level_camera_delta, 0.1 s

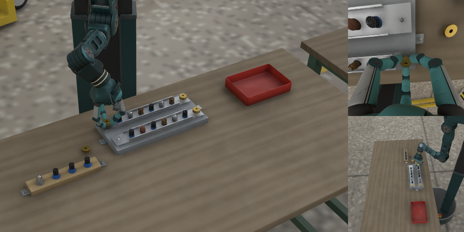R -171 1185 1441, 0 100 0, -100 0 6, 19, tips 0 -17 152, 15 9 152, -16 9 152. Base. Camera 1229, 2 63 78, 100 -4 0

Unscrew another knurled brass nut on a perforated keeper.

R500500500501491499487t500500500i500501500
